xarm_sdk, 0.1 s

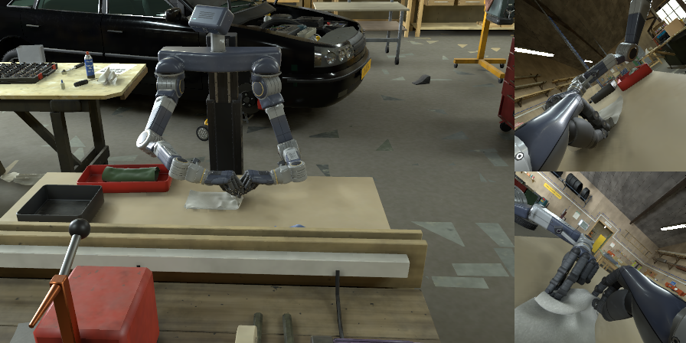R 561 123 872, 0 56 -83, 0 83 56, 0, tips 17 41 123, 25 54 126, 4 48 123, -10 43 56, -22 42 51. L 482 122 841, 11 -66 -75, -14 73 -67, 0, tips 14 -40 125, 24 -44 124, 6 -48 126, -10 -43 56, -22 -42 51. Base. Camera 2213 287 1744, -90 -5 -43, -5 100 -1
right.set_servo_cartesian([560.8, 122.6, 871.5, 145.8, 0.2, 179.9])
right.set_gripper_position(0)
right.move_thumb(17.2, 41.3, 123.5)
right.move_index(24.7, 54.4, 125.7)
right.move_middle(3.9, 48.4, 123.0)
right.move_ring(-9.8, 42.7, 56.0)
right.move_little(-21.9, 41.8, 50.7)
left.set_servo_cartesian([481.6, 121.5, 840.8, -138.2, -0.4, -169.6])
left.set_gripper_position(0)
left.move_thumb(14.3, -39.6, 124.6)
left.move_index(24.1, -44.3, 123.5)
left.move_middle(5.7, -48.3, 126.3)
left.move_ring(-10.0, -43.3, 55.8)
left.move_little(-21.8, -41.8, 50.9)
base.move(0.0, 0.0, 0.0)

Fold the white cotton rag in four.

right.set_servo_cartesian([560.8, 122.5, 871.7, 145.9, 0.2, 179.9])
right.move_thumb(18.3, 63.8, 112.7)
right.move_index(20.7, 40.4, 119.7)
right.move_middle(4.8, 41.0, 118.6)
right.move_ring(-9.9, 42.9, 56.0)
right.move_little(-21.5, 41.6, 51.0)
left.set_servo_cartesian([479.6, 124.4, 848.0, -139.6, -0.2, -169.7])
left.set_gripper_position(3)
left.move_thumb(17.9, -67.3, 112.0)
left.move_index(19.6, -36.2, 119.5)
left.move_middle(4.7, -33.9, 117.7)
left.move_ring(-10.4, -43.0, 55.7)
left.move_little(-21.4, -41.8, 50.9)
